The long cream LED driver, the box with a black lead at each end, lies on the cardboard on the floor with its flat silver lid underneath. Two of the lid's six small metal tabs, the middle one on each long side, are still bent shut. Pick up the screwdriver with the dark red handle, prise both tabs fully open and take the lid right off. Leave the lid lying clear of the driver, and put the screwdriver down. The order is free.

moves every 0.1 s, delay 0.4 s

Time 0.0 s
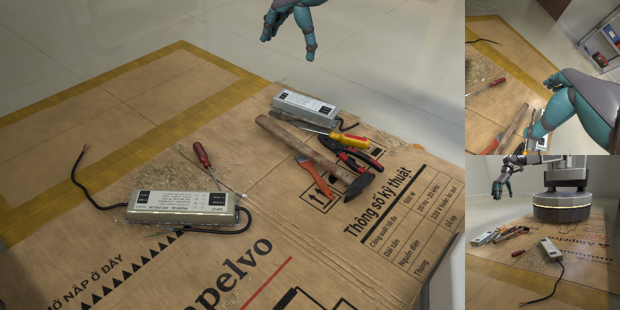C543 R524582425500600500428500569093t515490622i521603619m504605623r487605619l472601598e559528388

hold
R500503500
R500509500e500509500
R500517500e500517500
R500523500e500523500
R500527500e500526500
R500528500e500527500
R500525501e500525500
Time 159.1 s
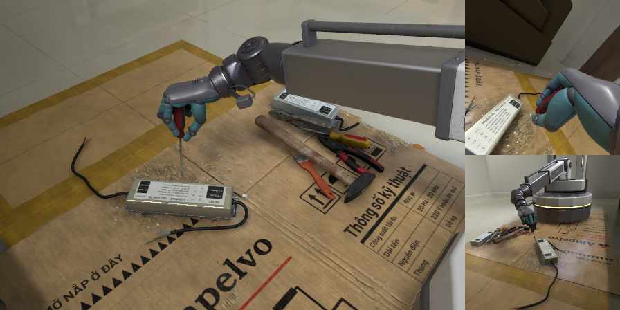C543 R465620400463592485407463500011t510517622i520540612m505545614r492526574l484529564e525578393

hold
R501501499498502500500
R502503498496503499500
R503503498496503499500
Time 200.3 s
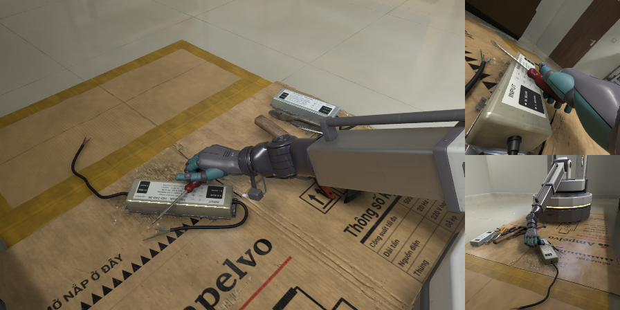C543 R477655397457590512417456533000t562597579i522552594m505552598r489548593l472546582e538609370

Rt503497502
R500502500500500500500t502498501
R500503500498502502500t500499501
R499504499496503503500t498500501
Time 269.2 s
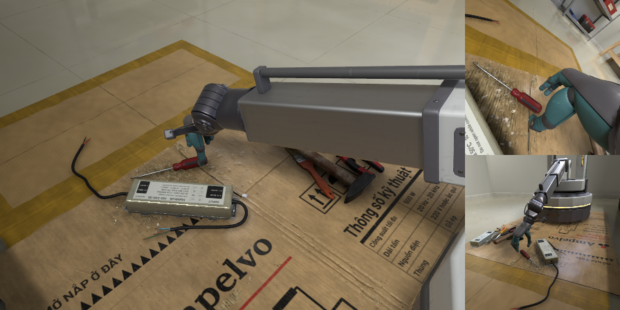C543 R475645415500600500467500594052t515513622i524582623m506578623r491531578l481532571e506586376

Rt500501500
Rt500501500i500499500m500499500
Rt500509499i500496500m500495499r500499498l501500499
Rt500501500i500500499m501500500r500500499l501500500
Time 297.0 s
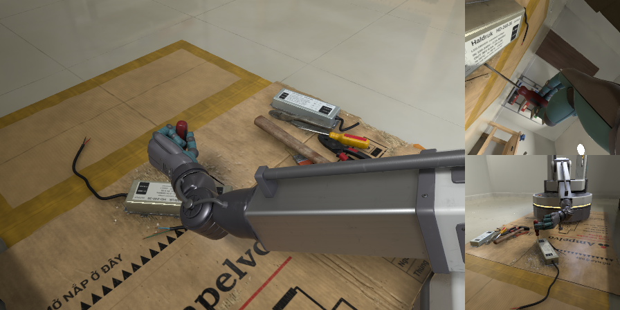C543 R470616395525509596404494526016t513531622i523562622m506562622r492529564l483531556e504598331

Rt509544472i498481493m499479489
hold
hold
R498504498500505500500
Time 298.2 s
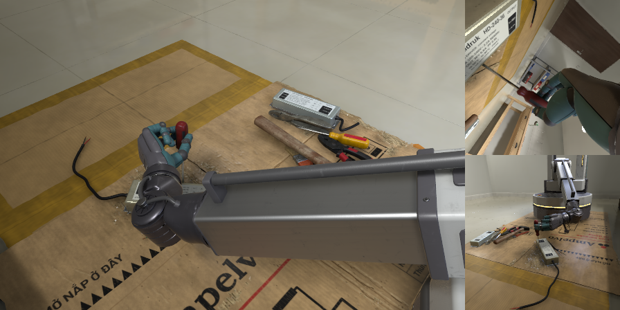C543 R470615395553509584416495554016t514530622i524561622m507561622r492529564l483531556e488598330

R497503499499512499500
R498503499499510499500
R498502500499508500500
hold
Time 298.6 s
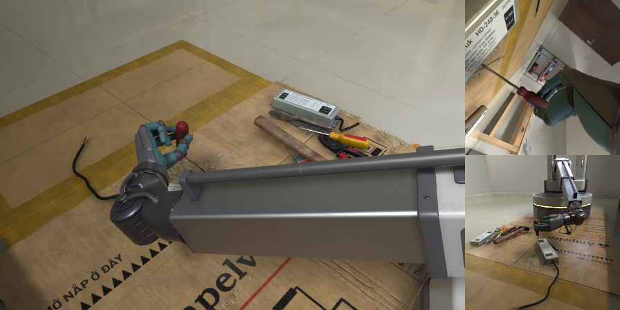C543 R470616395565509575425495566017t514530622i524561622m506561622r492529564l483531556e480598332

R499501499500503500500
R499501499500502500500
hold
hold
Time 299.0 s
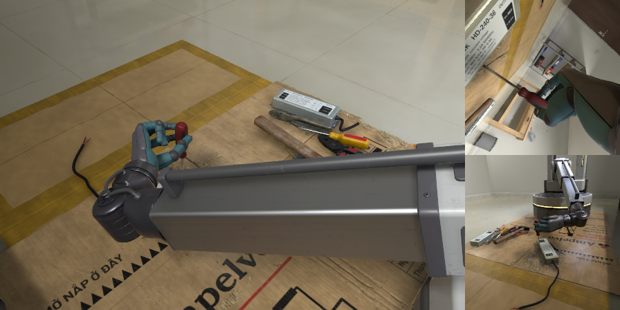C543 R470616395572509569431497573017t511529622i524560622m499561622r492529564l483531556e475598333

R500501498501497501500
R500502498501494501500
R500502497501491500500
R500502497501490500500t511546471i496481493m505479490
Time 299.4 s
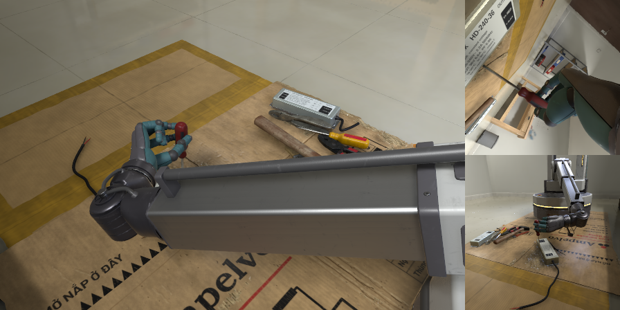C543 R470616395573509568432497573017t511529622i524560622m500561622r492529564l483531556e474598333

R501502497501490501500
R501503498501490501500
R501503498501490500500t511543472i497478492m499479489
R502503498501491500500
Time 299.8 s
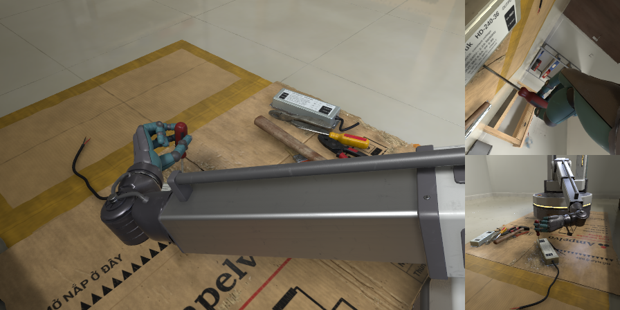C543 R469616394564508576424496565017t511530622i524561622m501562622r492529564l483531556e480599331

R502503497501492500500
R501504496502492500500
R500504496502492500500t512541474i498476491
R501504496502493499500
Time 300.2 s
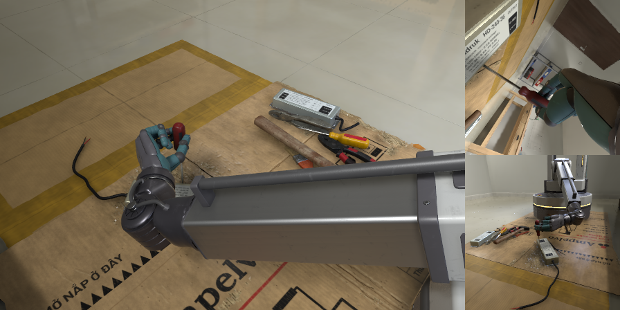C543 R470616394553507584416494553016t511533621i522563623m508564623r492529564l483531556e488600330

R501504496
Ri494475490m496477488
hold
hold
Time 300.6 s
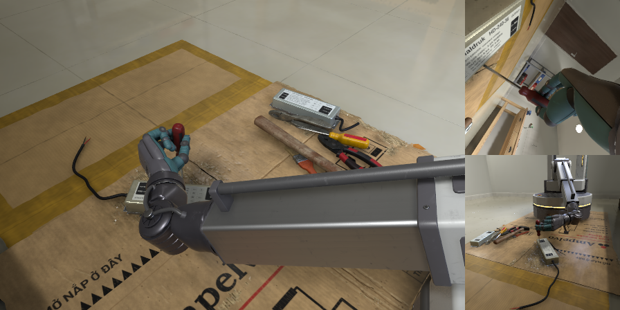C543 R470616393544504590411492544016t512533621i526563623m509564623r492529564l483531556e494601329

R500504498t514541474i503478493m498476488
R500504499
hold
Ri499476491
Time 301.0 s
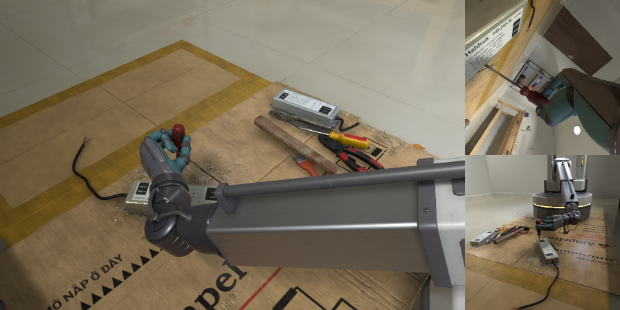C543 R470616393543503590410493543016t510533620i516563622m505564623r492529564l483531556e494601328

hold
hold
R500502499497498500500i502478492m496476487
R501500499495496501500
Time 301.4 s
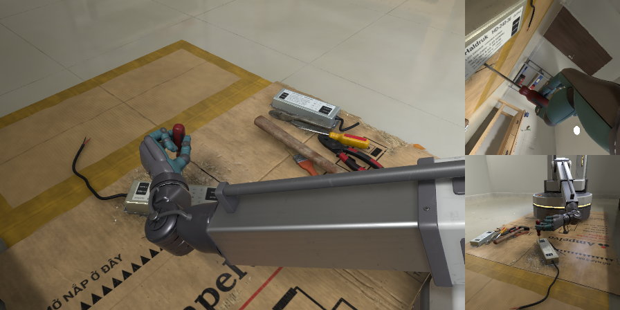C543 R470616393543503590410493543016t512533621i521564623m510564623r492529564l483531556e494601329

R502498501495496501500
R502498502495496501500
R501499504494497501500t512541474i497477491
R501499505493497501500
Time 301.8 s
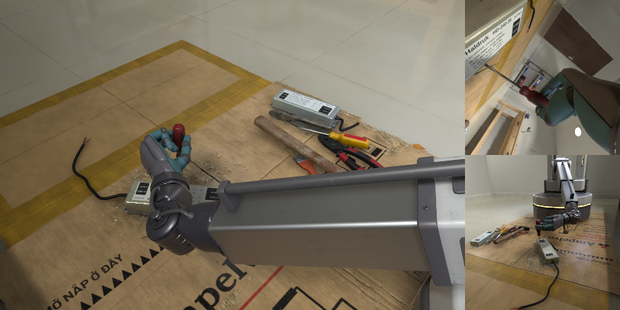C543 R470616393541506591409494541016t512533621i522564623m508564623r492529564l483531556e496599329

R501500506494498501500
R501500505495498501500
R500500503t506541474i498476491m498479489
R500500501498499500500
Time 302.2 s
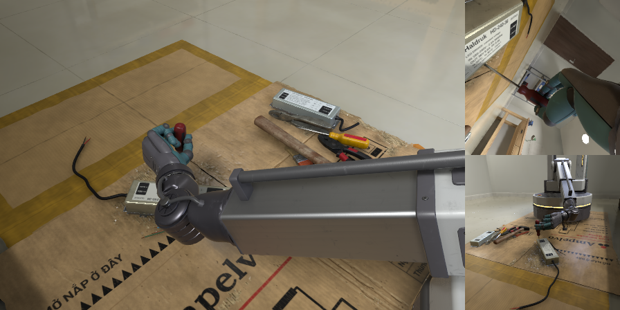C543 R470616394536514592407496537016t515533621i523564623m508563623r492529564l483531556e499595330

R500500500
Rt502541474i495475491m503482490
hold
R500501500
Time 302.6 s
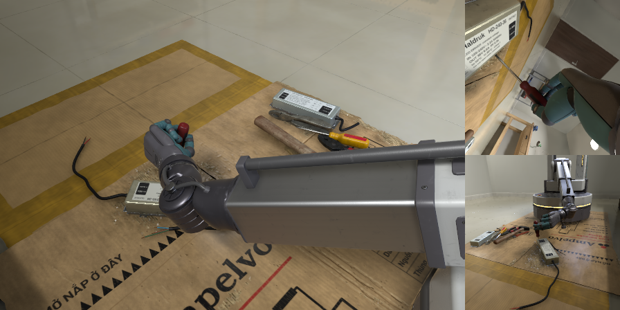C543 R470616396534519592407497536015t521532621i525564623m502560622r492529564l483531556e500593332

R500502500t499538476i504473490m505483490
R500503500t496536477
R500503500
R500503500t493536477
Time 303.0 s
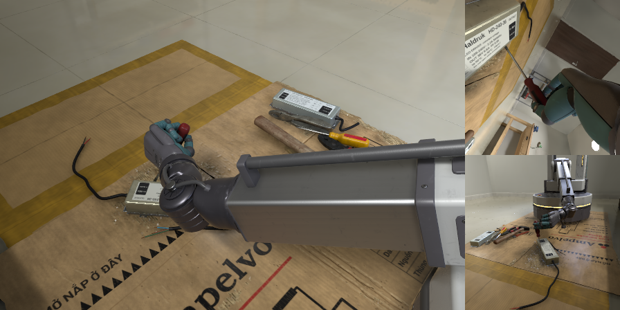C543 R470616396534519592407497535011t523536620i515566622m500558621r492529564l483531556e501593332

R500502500
Rt491537477i504473490m500483491
R500501500
Rt490537477
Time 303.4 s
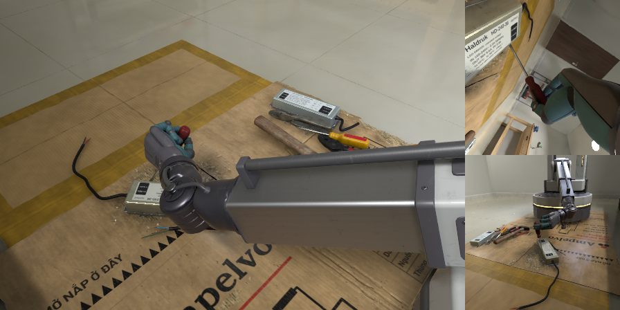C543 R470617396534519592407497535011t524536620i515564622m505559622r492529564l483531556e500594332

Rt490539476i497477492m496484492
R501502500
R501502503
R501502507
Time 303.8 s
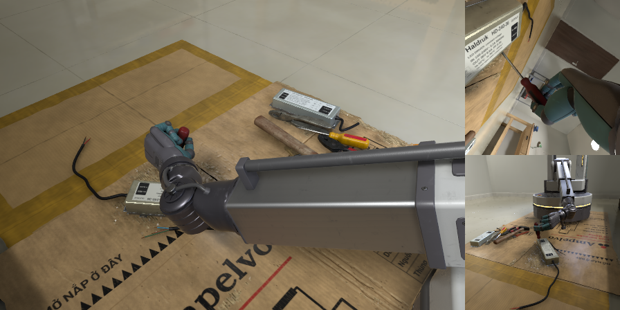C543 R470617396534519592407496536014t523533621i525564623m510560622r492529564l483531556e500594332

R501502509
R501502509
R501502506t492538476m498482491
hold
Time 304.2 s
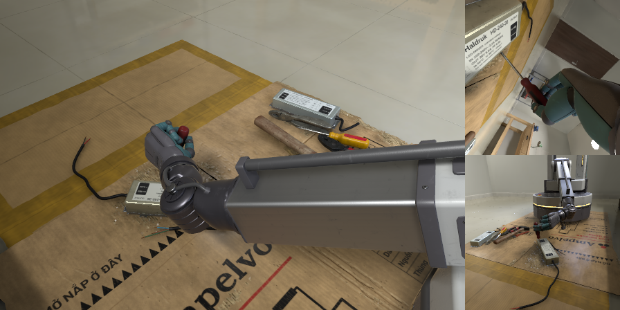C543 R470617397534519592407496536014t521534621i524565623m507561622r492529564l483531556e500594333

hold
R501502500
R501501500t492535479i497480494m496483492
R500496500t489528485i498485496m496487495l501500500
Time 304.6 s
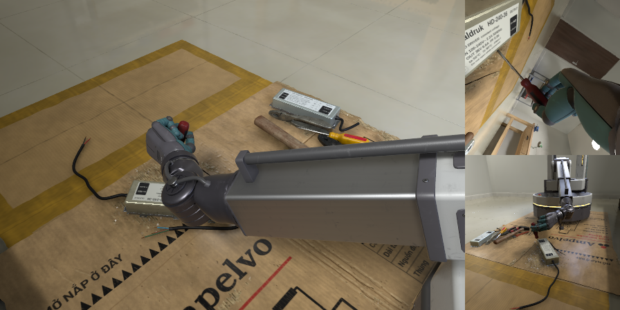C543 R471617400534519592407496536014t520534621i524565623m509562623r492529564l483531556e500595335

R500491500t489520490i499489497m497491496
R500488500t496513495i500491498m499492497
R500482500500500499500t505503500i499497499m500498499
R500485500t506501501m500499499
R500486500t506503501i499495499m500498500l500500501
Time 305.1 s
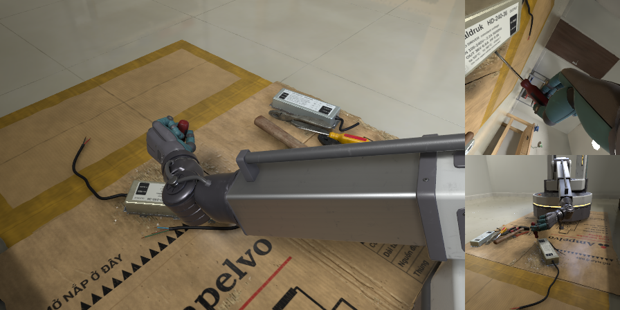C543 R471617399534519592407496536007t507539618i523562622m506559622r492529564l483531556e501593335

R500487500t506502501m500497499
R500488500t506503500i500500501m500498500
Ri500501501
R500497501t502496503i501506501m500502502r499503514l499502515
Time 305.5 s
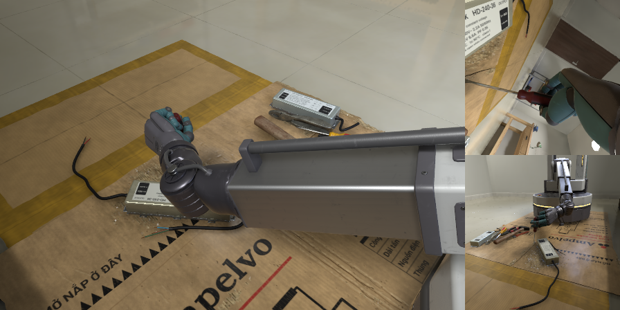C543 R471610399534519592407497536003t509540618i523559621m506556621r492529564l483531556e501587335

Rt500497503i501501500m500500502
Rt500498503i501497499m500499502
Rt500502501i500497499m500497501l500501504
Rt500504500i500501500m500496500r500500501
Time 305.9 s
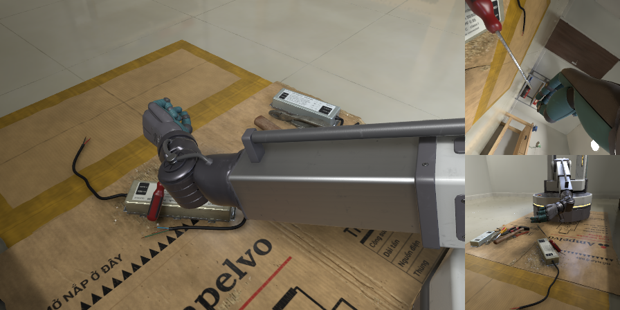C543 R471606399534519592407498536000t515543619i523557622m506555621r492529564l483531556e501584335

hold
Ri500503501
Rt500502500
Rt501503499i499503501m500497499r500499499
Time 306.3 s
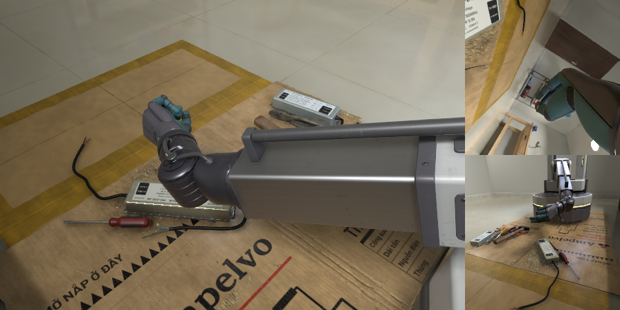C543 R471606400534519592407497536000t515541622i524556621m506554623r491532578l482532570e501584335

Rt501508497i499500500m500494498r500499496l501499497
Rt501510495i499498499m499494497l502499496
Rt500504499i500499500m500497499r500499496
Rt500503499i500501500r500499496l501499496
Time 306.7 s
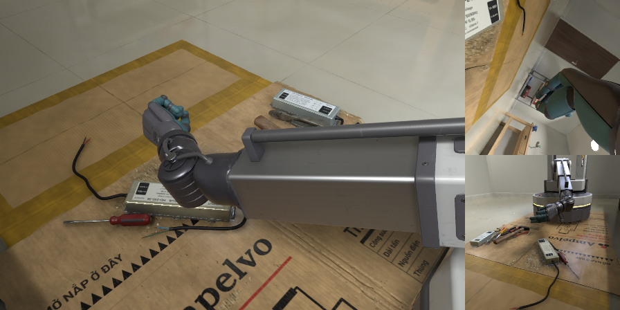C543 R471606400534519592407497536000t515543622i523561623m506552623r491531578l482532570e501584335

Rr500499496
Rr500499496
Rm499497498r500500496
Rr500500497l501501500
Rr500500498
hold
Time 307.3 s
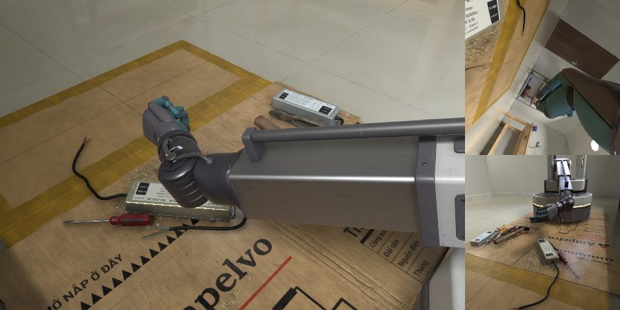C543 R471606400534519592407497536000t516545621i523561623m506552623r492530571l483531563e501584335

R498500499499501501500t499498500i500502500m500502500r500500501l500500502
R495501498497503503500t499487501i501507501m500513501r500501503l500500504
R490502495494505506500t499479500i501511500m500521501l500500505
R486503493492507509500t499480500i501510500m500518500r499501503l500500505
R483503492490509511500r499501503
R482503491490510512500l500501502
R481504491489510512500r500500502l500501502
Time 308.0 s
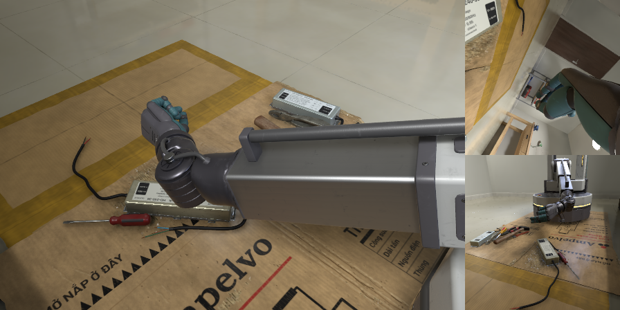C543 R469606399536523590408496538009t515538622i523565623m506559624r492530573l482531565e498583335

R481504491489510512500
R481503491489510512500l500501502
R482504492489510512500
R483504492489510512500
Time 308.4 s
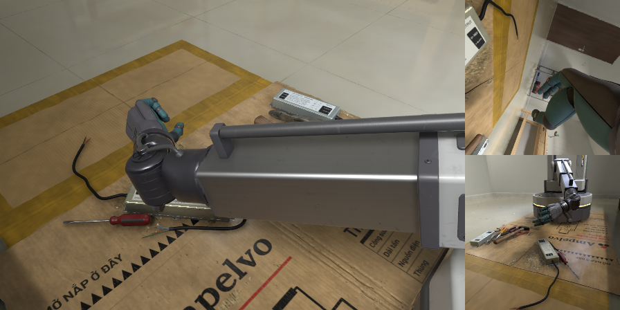C543 R463609395542540581415488551036t515522622i524573623m506573623r491532577l482531569e487580333

R483504492489510512500
R482504492489510512500
R482504492489510512500
R482504492489510512500
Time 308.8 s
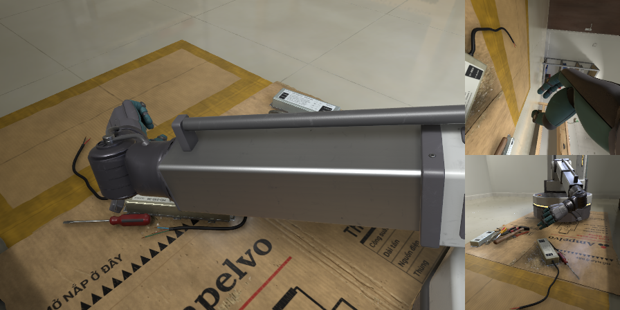C543 R455611391544560567426483565037t515522622i524573623m506573623r491531578l481532570e477575333

R483504491489510512500
R483504492490509512500
R483504492490509512500
R484506492489510512500
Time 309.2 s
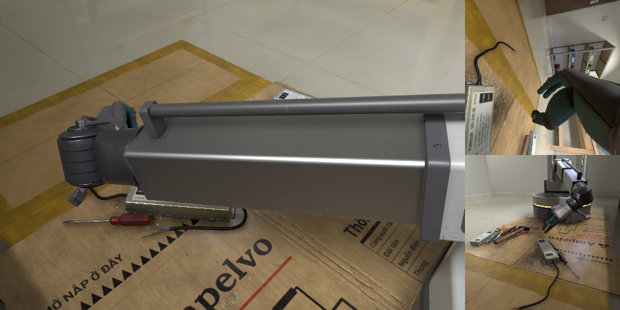C543 R447613387541576550440482578037t515522622i524573623m506573623r491531578l481532571e468571335

R485508491488510512500
R486514490489510512500
R488521489490510512500
R493527489491508510500
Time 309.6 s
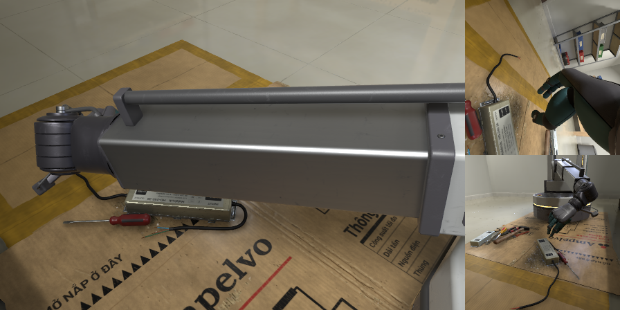C543 R440616383532589533454485588037t515522622i524573623m506573623r491531578l481532571e462568336

R497531490492507508500
R499532490493506507500
R500531490494505507500
R500526492495504505500
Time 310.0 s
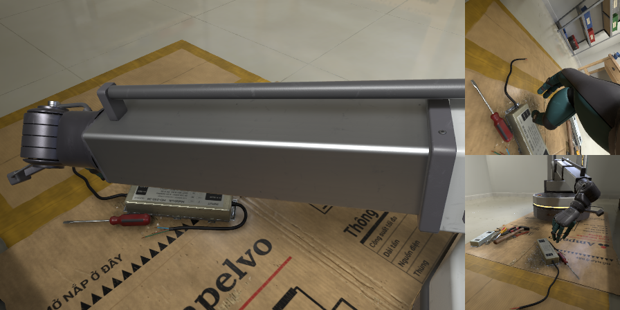C543 R434623378520597515470492595037t515522622i524573623m506573623r491531578l481532571e459571338

R500519494496503504500
R500511496
hold
hold
